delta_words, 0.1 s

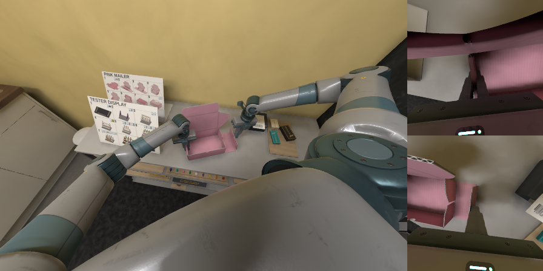R 202 720 458, -13 99 -3, 97 13 22, 0. L -108 770 396, 0 100 0, 97 0 23, 9. Base. Head -26 57. Camera 1655, 0 84 54, 100 0 0

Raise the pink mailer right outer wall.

R left 23 down 10 near 4 tipnear 2 tipleft 9 open 1 L left 3 down 15 near 2 tipleft 1 close 3 B500500500
